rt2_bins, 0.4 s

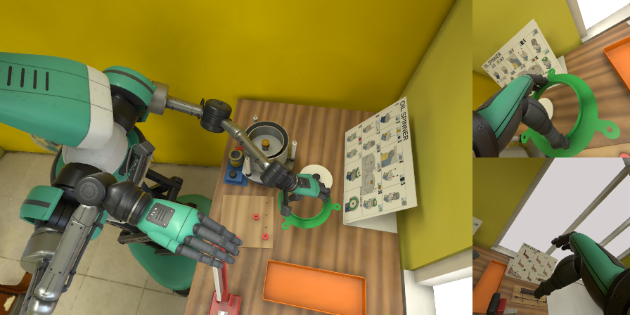R 453 -219 571, 49 -9 -87, 85 -15 50, 96, tips 15 -12 123, 21 106 124, 4 106 125, -13 107 122, -28 104 102. L 644 44 192, 1 0 -100, -96 -29 -1, 96, tips 15 22 118, 22 -113 120, 4 -114 121, -12 -109 121, -28 -105 102. Base. Camera 574 -343 1129, -18 47 -86, 97 22 -8

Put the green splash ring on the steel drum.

0 128 128 128 128 128 128 0 128 128 128 128 128 128 128 128 128 128 128 128 128 128 128 97 166 182 128 128 128 0 128 129 128 128 128 128 128 128 128 128 128 128 128 128 128 128 128 128
